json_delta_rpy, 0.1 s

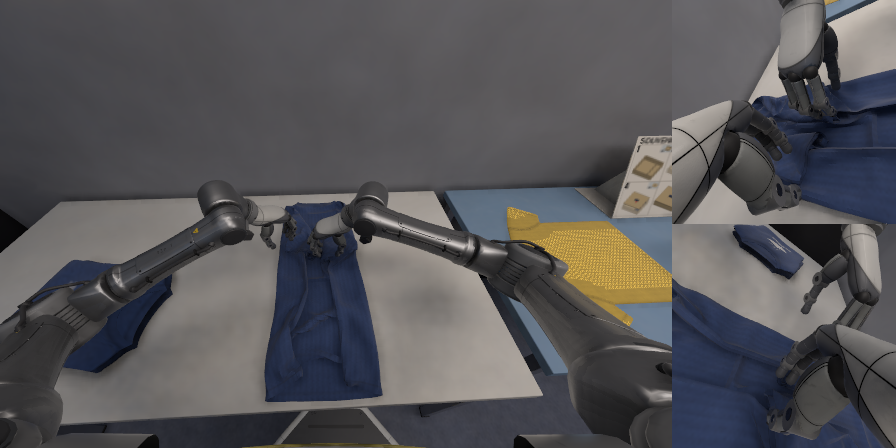R 562 26 73, -1 0 -100, 14 99 0, 40, tips 14 23 134, 25 79 136, 6 79 136, -12 79 132. L 582 165 106, -1 0 -100, -68 73 0, 40, tips 14 -23 134, 25 -79 136, 6 -79 135, -11 -80 132. Base. Head 0 46. Camera 136 1 645, 69 0 -72, 0 -100 0

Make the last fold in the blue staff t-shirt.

{"right": {"position": {"x": 11.8, "y": -4.5, "z": 2.5}, "rotation": {"roll": 0.0, "pitch": 0.2, "yaw": -3.6}}, "left": {"position": {"x": 9.9, "y": 2.8, "z": -0.9}, "rotation": {"roll": -0.1, "pitch": 0.0, "yaw": 2.0}, "grip": 0.39}}
